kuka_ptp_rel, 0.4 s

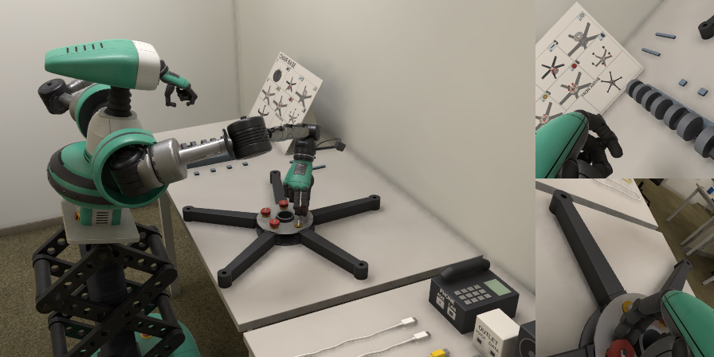R joints 119 18 -124 70 111 -106 173, 547 -182 59, 1 0 -100, -64 -77 -1, 35, tips 15 22 124, 24 71 125, 7 72 125, -10 40 61, -22 40 55. L joints 111 123 -80 124 104 -69 -14, 356 462 182, 1 1 -100, -97 26 -1, 21, tips 17 -22 107, 17 -72 108, 7 -44 75, -9 -40 66, -22 -39 60. Torso joints 166. Base. Camera -85 -1573 954, 31 83 -46, 93 -37 -3

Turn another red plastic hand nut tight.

R: PTP_REL {A1 5.86, A2 2.71, A3 -2.22, A4 13.40, A5 -9.93, A6 5.67, A7 -14.46}
R: GRIP(35.2)
R: SET_ring({ring_x 0.1, ring_y -0.3, ring_z 5.3})
R: SET_little({little_x -0.5, little_y -0.5, little_z 3.6})
L: PTP_REL {A1 0.08, A2 0.06, A3 0.19, A4 0.03, A5 0.11, A6 -0.15, A7 0.01}
